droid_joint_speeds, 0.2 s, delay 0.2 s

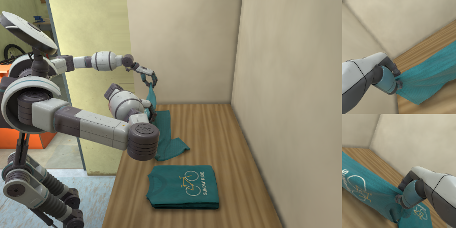R joints 98 45 -86 140 31 -105 99, 572 -100 256, 21 -5 -98, 95 -22 21, 2, tips 23 50 151, 28 72 154, 6 72 154. L joints 82 69 -63 95 81 -42 -1, 791 414 231, 19 -9 -98, -89 41 -21, 2, tips 22 -51 151, 30 -74 155, 6 -72 154. Torso joints 498. Base. Camera 163 -1316 994, 36 80 -48, 91 -42 -1

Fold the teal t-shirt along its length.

[0.00, -0.01, 0.00, 0.00, 0.00, 0.00, 0.00, 1.00, 0.000, 0.000, 0.000, 0.000, 0.000, 0.000, 0.000, 0.000, 0.000, 0.00, 0.00, 0.00, 0.00, 0.00, 0.00, 0.00, 1.00, 0.000, 0.000, 0.000, 0.000, 0.000, 0.000, 0.000, 0.000, 0.000, 0.000, 0.000, 0.000, 0.00]
